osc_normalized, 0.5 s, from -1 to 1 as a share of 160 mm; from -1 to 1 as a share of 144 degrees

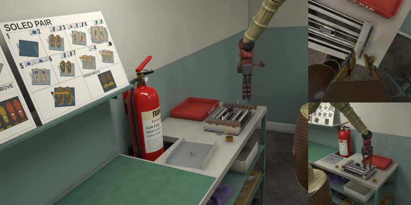R 386 -375 113, 1 -1 -100, 10 -100 1, 28. Base. Camera 462 1263 645, 25 -91 -32, -97 -23 -9

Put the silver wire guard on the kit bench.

[0.368, 0.523, 0.109, -0.001, 0.004, 0.337, 0.57, 0.000, 0.000, 0.000]
